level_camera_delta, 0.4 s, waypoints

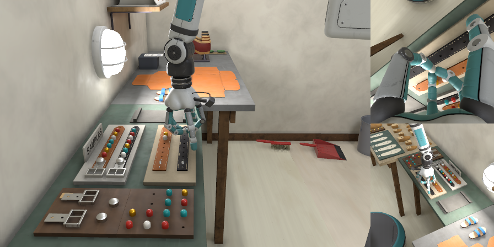R -5 407 862, 5 100 -1, -100 5 3, 10, tips 0 -12 132, 90 -29 145, 8 11 132, -7 10 132, -100 -32 140. Base. Camera 437, 0 40 92, 100 1 0

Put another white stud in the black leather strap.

R500512505500500499490t500505496i500500500m497497498r503497497l500500500 B500500500
